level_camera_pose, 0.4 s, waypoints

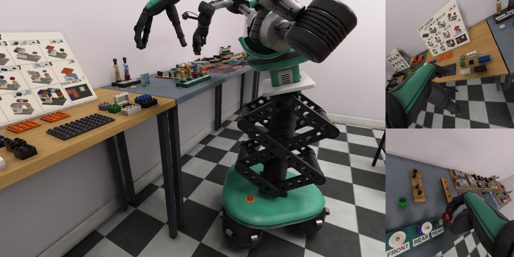R 25 91 1224, -1 100 -1, -27 0 96, 24, tips 15 27 124, 24 65 125, 6 67 125, -10 42 59, -22 40 54. L -85 21 634, 2 100 1, 99 -1 -11, 96, tips 15 12 123, 21 -106 124, 4 -106 125, -13 -107 122, -28 -104 102. Base. Camera 1042, -1 41 91, 100 3 0
R506523556499600499473500596024t500500500i500500500m500500500r500500500l500500500 L479505408502600501599499489096t500500500i500500500m500500500r500500500l500500500 B500500500

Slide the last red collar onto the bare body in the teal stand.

R510525558500600500474500596009t500505499i500498499m500498499l501500501
